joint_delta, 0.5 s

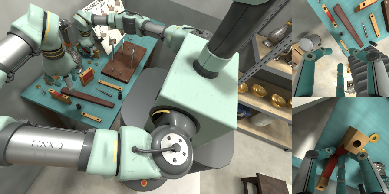R joints 74 24 -85 40 -126 92 72, 648 -290 816, 0 1 -100, -11 99 1, 12, tips 0 -22 146, 6 8 142, -7 8 142. L joints 99 27 -88 110 -118 113 -44, 444 84 1041, 0 0 -100, 0 -100 0, 50, tips 0 33 147, 29 -16 147, -28 -16 147. Torso joints 388. Base. Camera 110 313 1522, 7 -56 -83, -91 -38 18

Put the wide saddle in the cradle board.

R544568485667485562575488t500526486i499481494m502481494 L500500500501500500501500t500500500i500500500m500500500
